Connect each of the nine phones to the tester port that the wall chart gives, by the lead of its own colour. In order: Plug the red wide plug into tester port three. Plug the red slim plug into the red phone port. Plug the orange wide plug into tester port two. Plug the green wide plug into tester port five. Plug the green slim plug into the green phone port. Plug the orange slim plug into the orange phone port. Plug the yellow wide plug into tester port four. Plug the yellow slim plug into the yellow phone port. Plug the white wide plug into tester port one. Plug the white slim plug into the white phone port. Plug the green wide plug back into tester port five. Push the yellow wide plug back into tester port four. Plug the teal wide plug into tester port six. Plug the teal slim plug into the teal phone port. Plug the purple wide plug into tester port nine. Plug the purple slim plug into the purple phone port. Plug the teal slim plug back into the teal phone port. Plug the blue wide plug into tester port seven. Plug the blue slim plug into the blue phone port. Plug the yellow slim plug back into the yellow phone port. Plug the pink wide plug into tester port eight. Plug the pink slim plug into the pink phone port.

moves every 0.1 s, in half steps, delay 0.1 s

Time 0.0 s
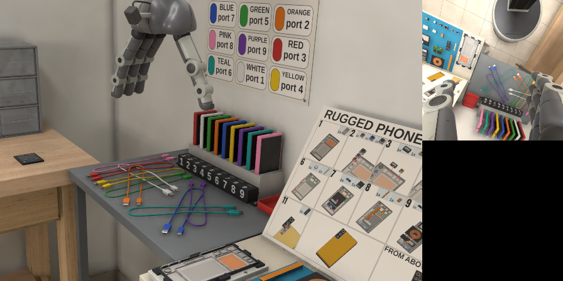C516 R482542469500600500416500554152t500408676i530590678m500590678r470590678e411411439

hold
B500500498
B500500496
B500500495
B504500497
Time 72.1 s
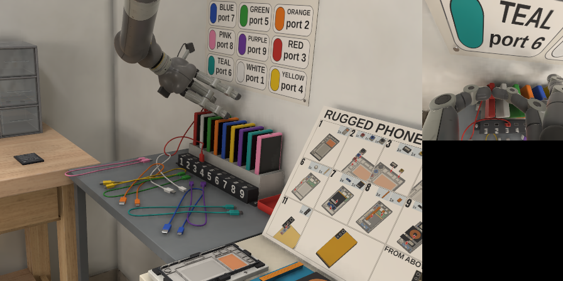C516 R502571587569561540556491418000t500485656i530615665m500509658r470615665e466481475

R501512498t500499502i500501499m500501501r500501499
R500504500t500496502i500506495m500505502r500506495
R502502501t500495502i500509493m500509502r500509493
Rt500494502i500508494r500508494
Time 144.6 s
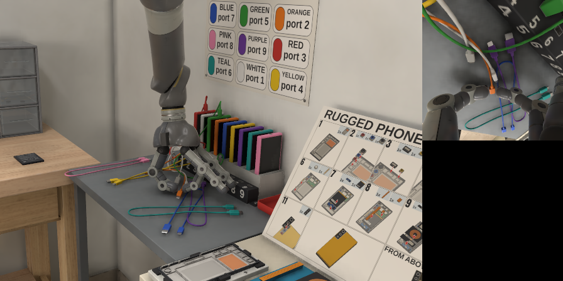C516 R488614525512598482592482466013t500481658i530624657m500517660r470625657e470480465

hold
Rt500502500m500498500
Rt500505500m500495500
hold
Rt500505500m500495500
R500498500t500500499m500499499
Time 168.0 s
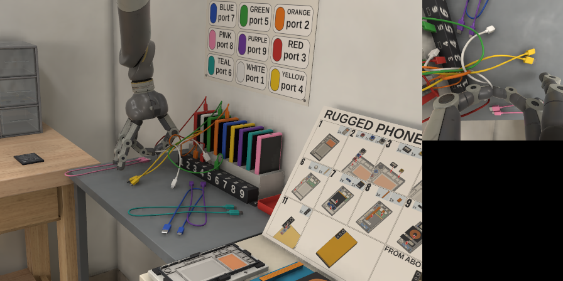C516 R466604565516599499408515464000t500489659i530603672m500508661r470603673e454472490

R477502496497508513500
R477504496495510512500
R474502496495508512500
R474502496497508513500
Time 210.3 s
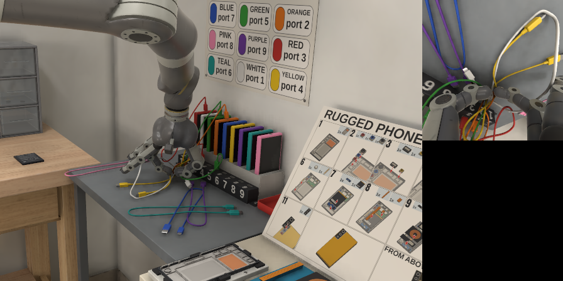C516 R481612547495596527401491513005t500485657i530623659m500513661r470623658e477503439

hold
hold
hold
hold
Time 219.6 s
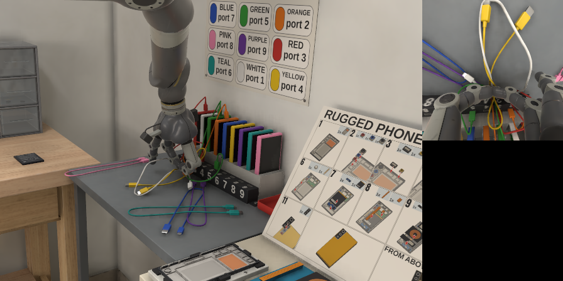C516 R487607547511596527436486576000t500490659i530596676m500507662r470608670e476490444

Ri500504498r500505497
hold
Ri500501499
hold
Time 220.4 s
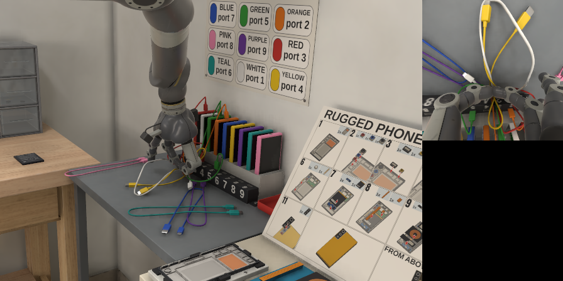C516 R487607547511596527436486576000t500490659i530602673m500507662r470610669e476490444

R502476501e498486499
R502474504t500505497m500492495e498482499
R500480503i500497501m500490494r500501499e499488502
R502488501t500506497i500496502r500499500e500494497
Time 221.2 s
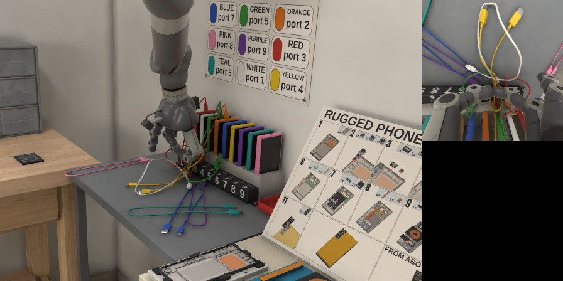C516 R487600548511596527436486576000t500490658i530602673m500509661r470606671e476486443

Rt500503498i500492504m500495497r500500499
R494488500t500501499i500492504m500497498r500499500
R485468503t500495499i500505497m500503498r500505496
R469464508497496503500t500489500i500515491m500509499r500511492
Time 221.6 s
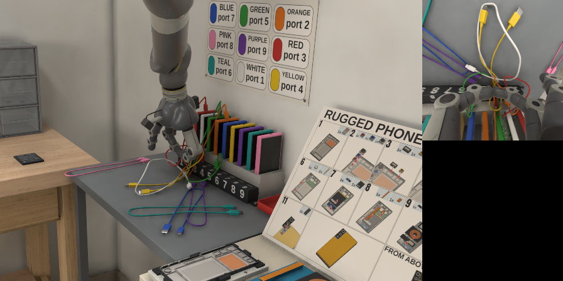C516 R487599548511596527436486576000t500490658i530602672m500509661r470607671e476485443

R454480513493488508500t500488501i500521486m500511500r500520485e497494516
R445498518491482511500t500492501i500515489m500508501e498510527
R446508517488480511500t500496500m500504500r500509492e498518530
R457514513491486508500i500503497m500501500r500504496e498518527
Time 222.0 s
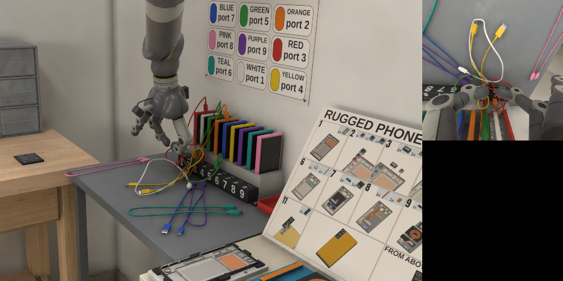C516 R477594550504597523431486571015t500480658i530621660m500519660r470621660e475482446

R474524506496494505500r500503497
R487530502r500503497
R496532502499498502500t500501500m500499500
R500524500
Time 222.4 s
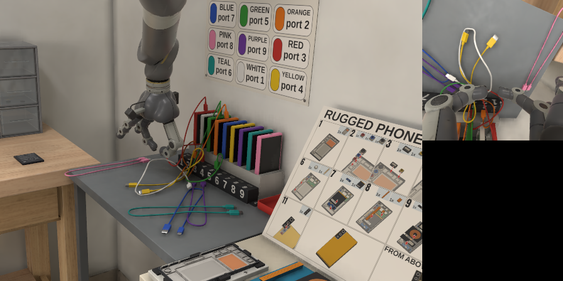C516 R471599552499598519427486567018t500478658i530624657m500520660r470621660e475486451

hold
Rr500503497
R500500500
hold
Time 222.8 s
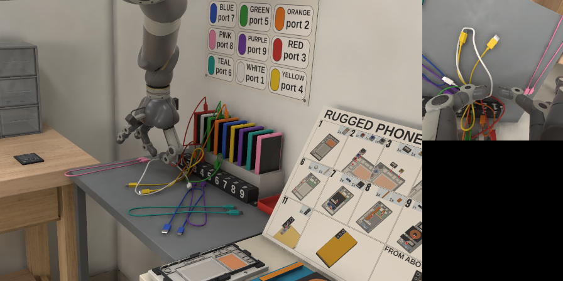C516 R471602552499598519426486566016t500479658i530624657m500519660r470620661e475488452

Rr500503497
hold
R501512498r500503497
R501522498r500503497
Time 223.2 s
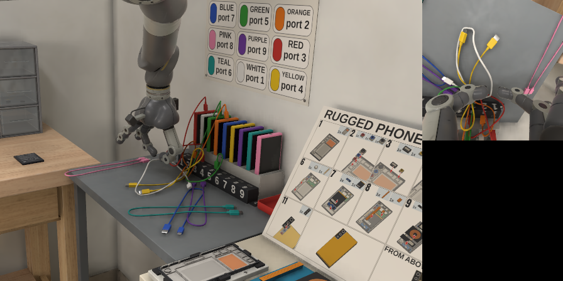C516 R471602552499598519426486566016t500479658i530624657m500519660r470618663e475488452

R501516498r500503497
R500504500
hold
hold
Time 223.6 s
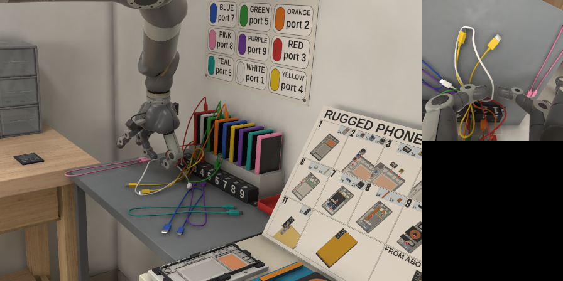C516 R471605552499598519426486566016t500479658i530624657m500519660r470616665e475490452

Rt500504500m500496500r500509492
Rt500505500m500495500
Rm500495500
Rt500504500m500495500
Rt500503500m500495500
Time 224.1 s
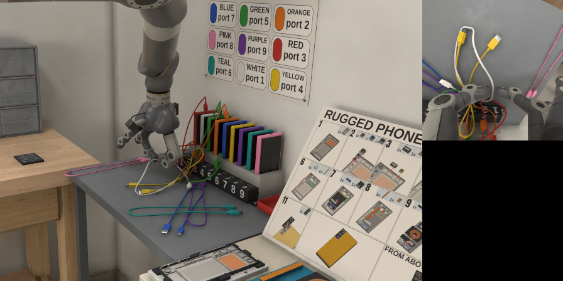C516 R471605552499598519426486566008t500483658i530624657m500514660r470620661e475490452

Rt500503500m500495500
Rt500504500m500495500
Rt500504500m500494500
Rt500505499m500494499
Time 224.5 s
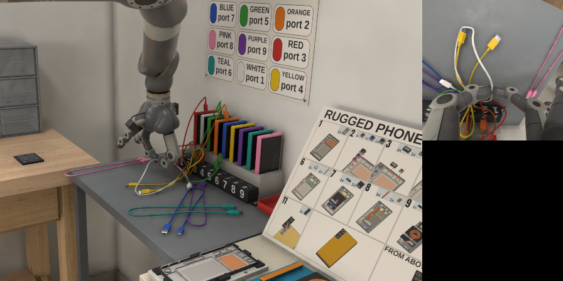C516 R471605552499598519426486566000t500487659i530624657m500509661r470620661e475490452

Rt500502499m500497499
Rt500504497i500498502m500493495r500503497
Rt500508495i500494505m500487492r500499500
Rt500510493i500493506m500484489r500496503
Ri500492506m500485491r500494504
Rt500508495i500492506r500496503
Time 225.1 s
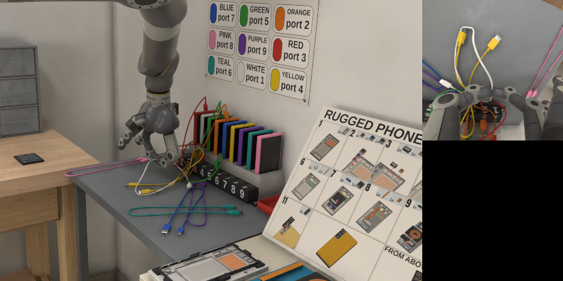C516 R471605552499598519426486566000t500489658i530620661m500506660r470615665e475490452

Ri500492506r500498502
Ri500492505
Ri500492505r500500499
Ri500492505r500499500
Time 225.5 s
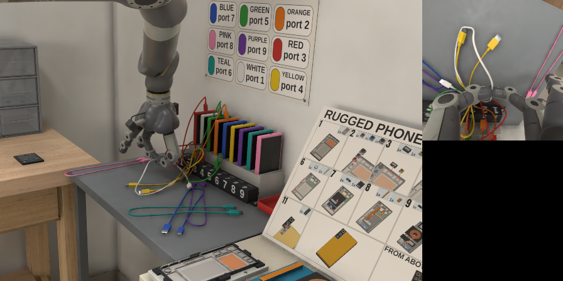C516 R471605552499598519426486566000t500488657i530610668m500506660r470609670e475490452

Ri500492505r500496502
Ri500492504r500493504
Ri500493503r500492504
Ri500495502r500494503
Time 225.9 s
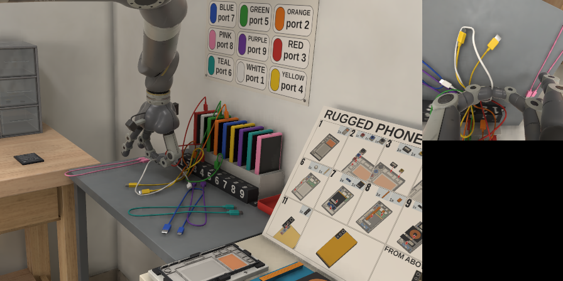C516 R471605552499598519426486566000t500488657i530601674m500506660r470605672e475490452

R499500502i500497502r500495502
R492500509i500498501r500495502e499506507
R483500517e498510511
R479500521r500497501e496506520
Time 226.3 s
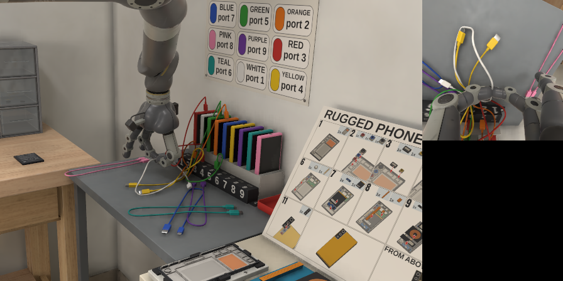C516 R470605553499598519426486566000t500488657i530596676m500506660r470597675e475491453

R478500523e495500522
R478500523
R479500521
R479500521
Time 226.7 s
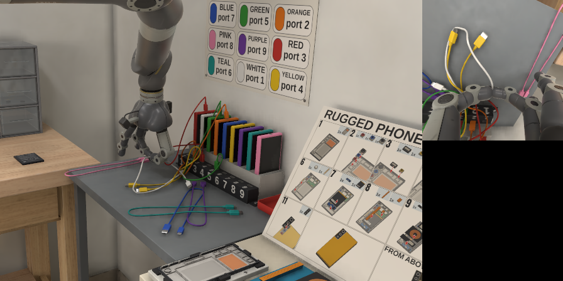C516 R465605558499598519426486566000t500488657i530595676m500506660r470594676e474491458

R479500521
R479500521
R479500521
R479500521
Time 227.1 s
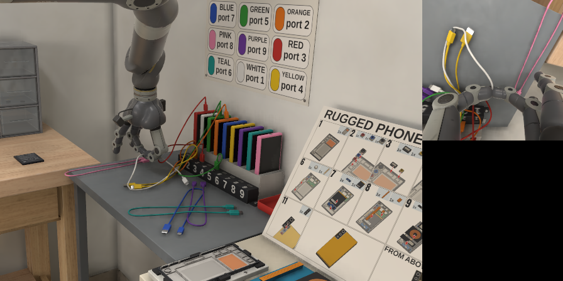C516 R461605563499598519426486566000t500488657i530595676m500506660r470594676e472491463

R483500520e494506516
R488500511e498506506
hold
R500498500
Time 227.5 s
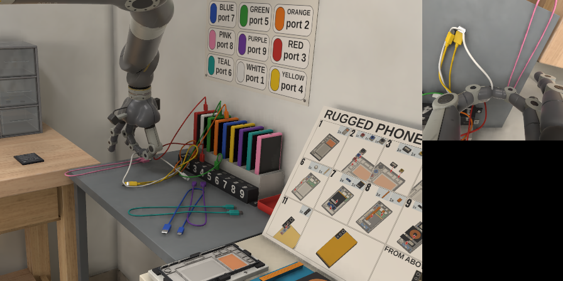C516 R457606566499598519426486566000t500488657i530595676m500506660r470594676e471492467

hold
R499500502
R493500508
R487498515
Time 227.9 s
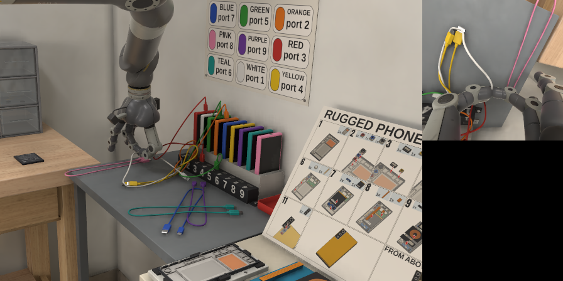C516 R457605567499598519426486566000t500488657i530595676m500506660r470594676e471492467

R483498520
R483500520
R486500520
R484498518
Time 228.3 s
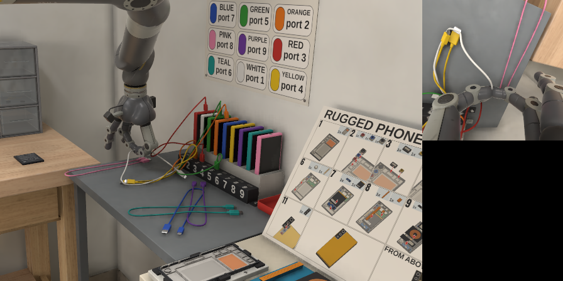C516 R453605571499598519426486566000t500488657i530595676m500506660r470594676e469491471

R484498518e494506513
R483500520e494510513
R483500520
R484500518
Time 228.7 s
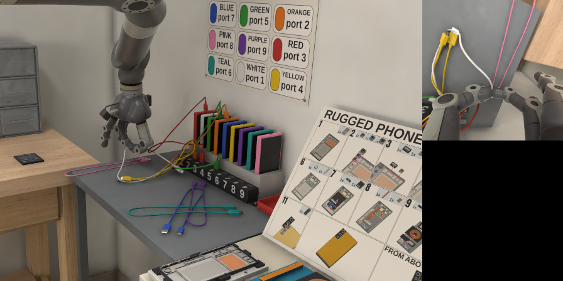C516 R450605575499598519426486566000t500488657i530595676m500506660r470594676e467493475

R483500517
R486498517
R492498512
hold
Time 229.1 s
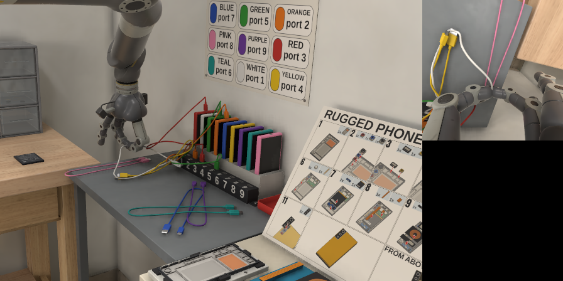C516 R447605579499598519426486566000t500488657i530595676m500506660r470594676e465493479

hold
hold
hold
hold
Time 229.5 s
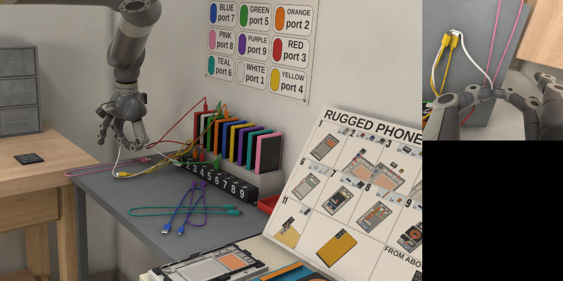C516 R446605579499598519426486566000t500488657i530595676m500506660r470594676e465493480

hold
hold
R496500505
R491500511
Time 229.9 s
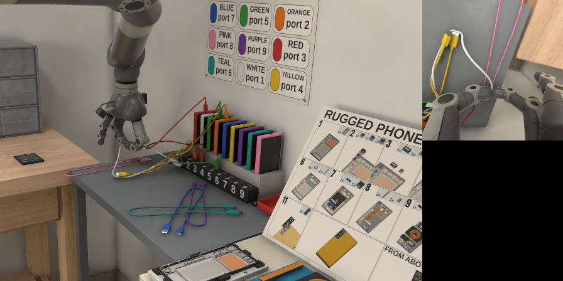C516 R446605579499598519426486566000t500488657i530595676m500506660r470594676e465493480

R488500514
R491500513
R491500513
R490500512
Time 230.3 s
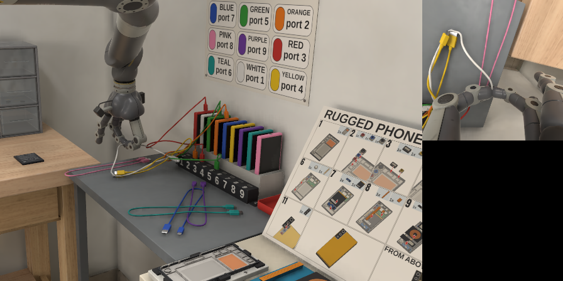C516 R444605582499598519426486566000t500488657i530595676m500506660r470594676e463493482

R490500512
R491500513
R491500513e498508509
R490500512
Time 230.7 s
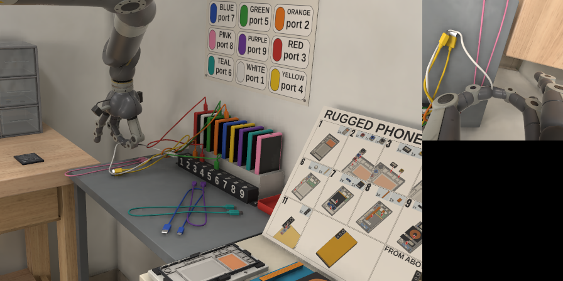C516 R442605585499598519426486566000t500488657i530595676m500506660r470594676e462493485

R493498508
hold
R500500500
hold
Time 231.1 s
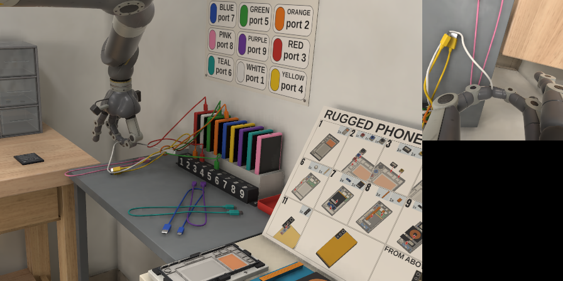C516 R441605587499598519426486566000t500488657i530595676m500506660r470594676e461494486

hold
hold
hold
hold
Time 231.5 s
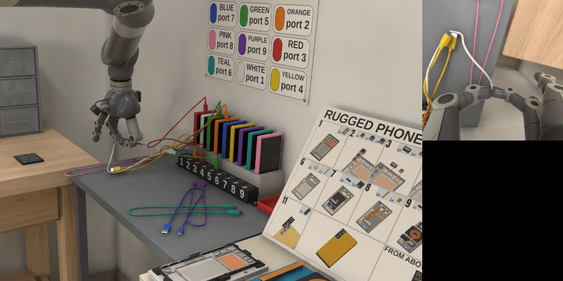C516 R441605587499598519426486566000t500488657i530595676m500506660r470594676e461494486

R495500506
R491498511
R488498514
R490498515
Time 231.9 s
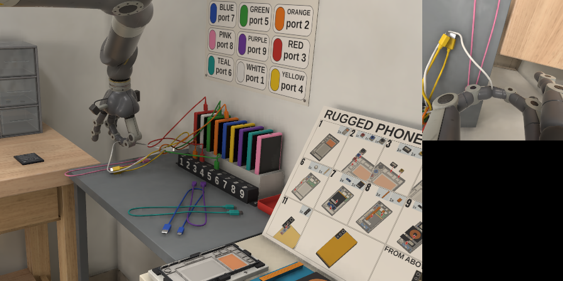C516 R440605588499598519426486566000t500488657i530595676m500506660r470594676e460495487

R491500513
R491498513
R488498514
R488498514
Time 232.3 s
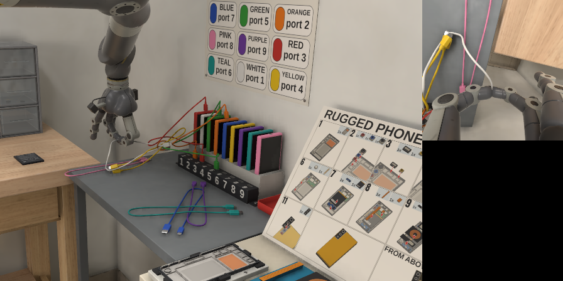C516 R438604591499598519426486566000t500488657i530595676m500506660r470594676e458495490

hold
R499500502
hold
hold
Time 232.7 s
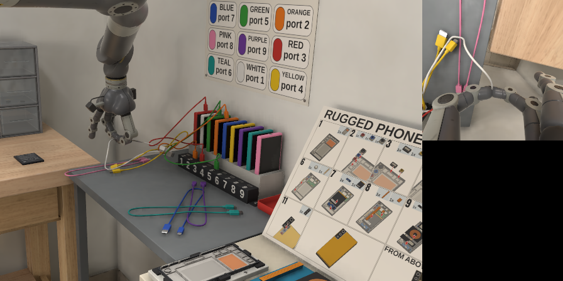C516 R437604592499598519426486566000t500488657i530595676m500506660r470594676e457495492

hold
hold
R496500505
R492498509
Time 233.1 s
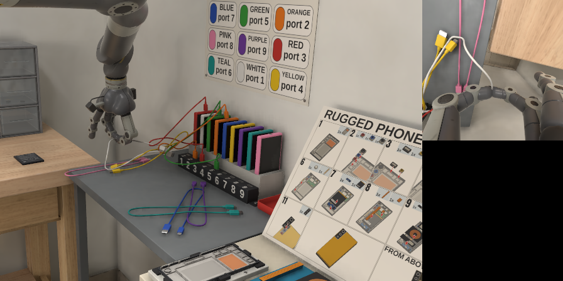C516 R437604593499598519426486566000t500488657i530595676m500506660r470594676e457495492

R491498511
R492498512e495508506
R491498511
R489500509
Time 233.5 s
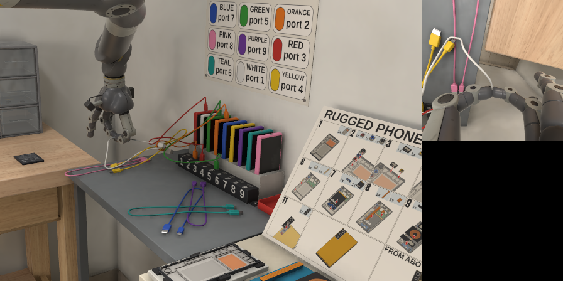C516 R435604595499598519426486566000t500488657i530595676m500506660r470594676e455496494

R488500511
R491498511
R495498506
hold
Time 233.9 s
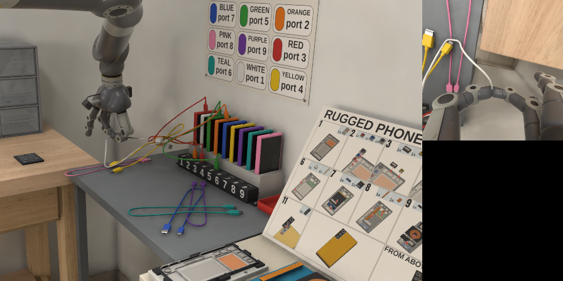C516 R433604597499598519426486566000t500488657i530595676m500506660r470594676e454496496

hold
R500500500
hold
hold
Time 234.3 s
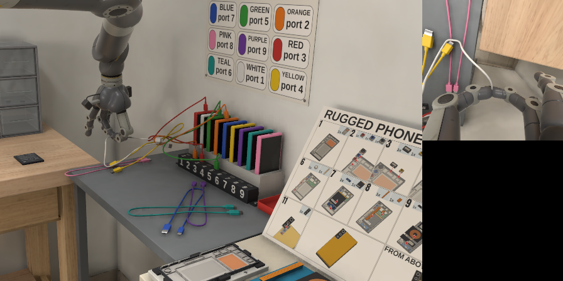C516 R433604597499598519426486566000t500488657i530595676m500506660r470594676e453496496

hold
hold
hold
R501500498
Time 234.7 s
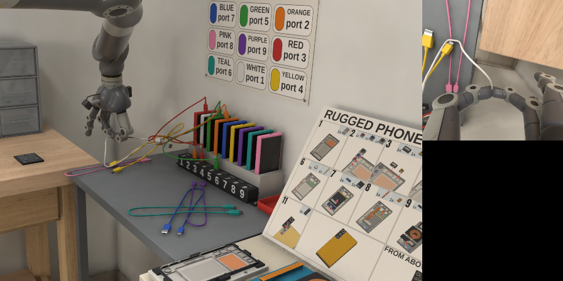C516 R433604597499598519426486566000t500488657i530595676m500506660r470594676e453496496

R508502491
R516504482
R517504477
R517504477
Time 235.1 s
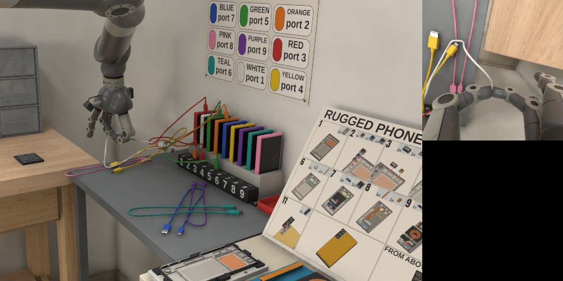C516 R435605595499598519426486566000t500488657i530595676m500506660r470594676e455496494

R517504477
R520504477e518504476
R520504477e515504479
R520504477e514500480
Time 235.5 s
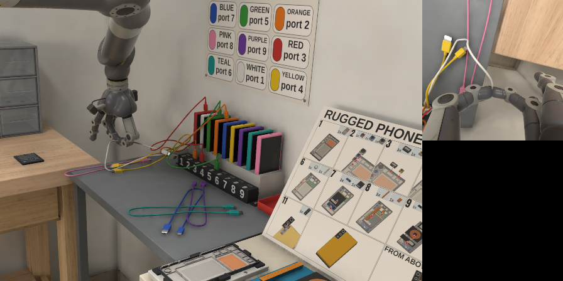C516 R439605590499598519426486566000t500488657i530595676m500506660r470594676e458496490

R515504479
R518504479
R520504477
R518504479
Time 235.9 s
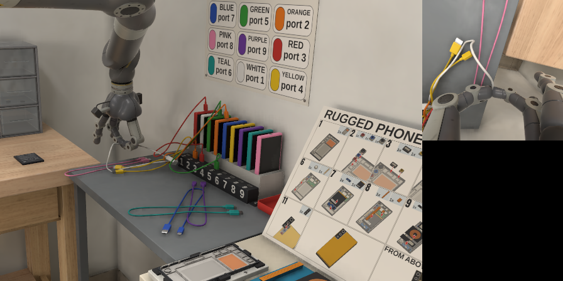C516 R443606585499598519426486566000t500488657i530595676m500506660r470594676e461495485

R515504479
R515504479
R510502488
hold
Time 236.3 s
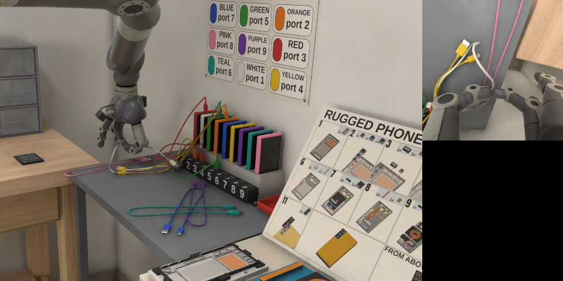C516 R446607580499598519426486566000t500488657i530595676m500506660r470594676e464494481

hold
hold
hold
hold
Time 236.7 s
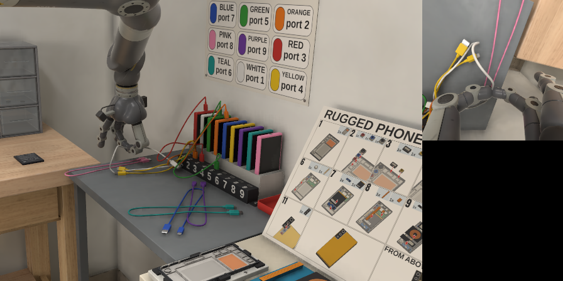C516 R446607580499598519426486566000t500488657i530595676m500506660r470594676e464494481

hold
hold
hold
hold
